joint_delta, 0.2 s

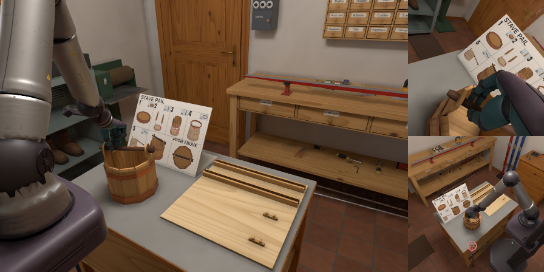R joints -33 38 4 114 37 -12 -28, 461 293 194, -1 2 -100, 90 44 0, 12, tips 15 33 124, 24 60 125, 6 60 125, -10 42 57, -22 41 52. Torso joints 842. Base. Camera -78 -475 669, 74 49 -46, 54 -84 -3

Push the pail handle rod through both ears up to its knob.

R500500500500500500500488t500501500i500499500m500499500r500500500l500500500 B500500500
